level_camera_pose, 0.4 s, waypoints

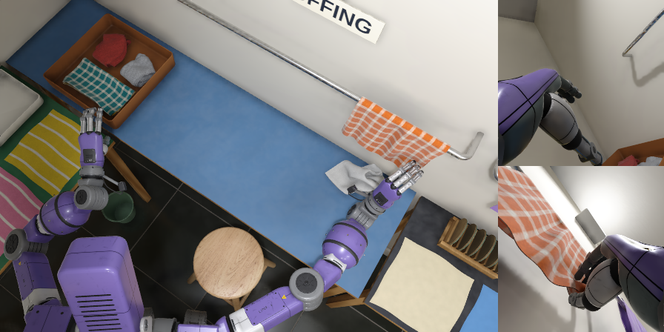R 464 1038 393, 74 -34 57, -27 -94 -21, 20, tips 15 26 125, 21 64 126, 4 58 125, -13 60 122. L -425 1080 537, -4 44 90, 2 90 -44, 93, tips 15 7 124, 21 -100 126, 4 -100 126, -13 -100 122. Base. Camera 2126, 1 93 35, 100 -1 0
R616759348574466557473406479020t500500500i500500500m500500500r500500500 L394770384496544590502590456093t500500500i500500500m500500500r500500500 B500500500

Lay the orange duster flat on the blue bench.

R616761349574466557473406479002t499510500i500489500m500492500r500490499 L394770384496544590502590456092
